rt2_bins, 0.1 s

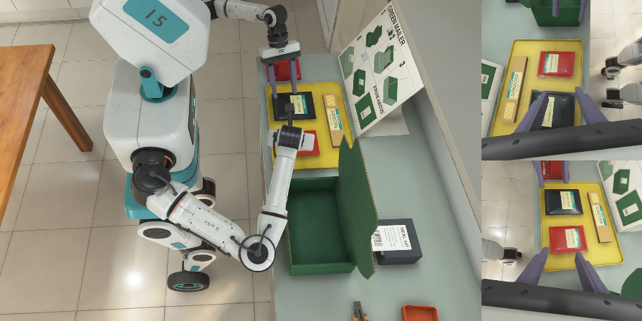R 440 -4 147, 13 52 -84, 97 -22 1, 60. L 439 213 145, 12 -46 -88, -98 -22 -2, 60. Base. Camera 288 -706 1179, -1 53 -85, 100 -4 -4

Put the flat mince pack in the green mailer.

0 132 143 125 122 129 133 136 132 142 125 136 130 122 136 128 128 128
